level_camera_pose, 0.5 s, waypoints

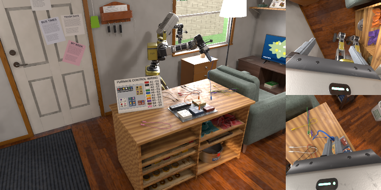R 565 585 1805, 49 83 -28, 5 -35 -94, 11. L 433 641 2663, 0 100 0, -2 0 -100, 110. Base. Camera 990, -2 45 89, 100 5 0
R641646701549583472505465406011 L608660916500600500498500400110 B500500500

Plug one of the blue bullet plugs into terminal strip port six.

R609683686550581470467486407000
